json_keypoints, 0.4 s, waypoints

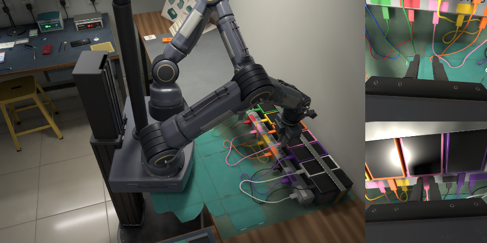R 533 -25 96, -2 0 -100, 29 -96 0, 12. L 369 91 141, 0 0 -100, 29 -96 0, 26. Base. Camera 148 -795 998, -1 70 -71, 100 1 -2
{"right": {"points": [535.2, -24.8, 215.9, 528.3, -10.0, 96.0, 537.5, -40.5, 95.9]}, "left": {"points": [368.9, 91.1, 261.4, 375.6, 69.5, 141.3, 362.4, 113.3, 141.4]}, "base": [0.0, 0.0, 0.000]}

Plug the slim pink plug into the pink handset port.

{"right": {"points": [527.1, -28.0, 215.9, 526.1, -17.7, 95.9, 531.8, -36.8, 95.9]}, "left": {"points": [370.4, 92.1, 260.9, 377.1, 70.3, 140.9, 363.8, 114.1, 140.9]}, "base": [0.3, 0.2, 0.000]}
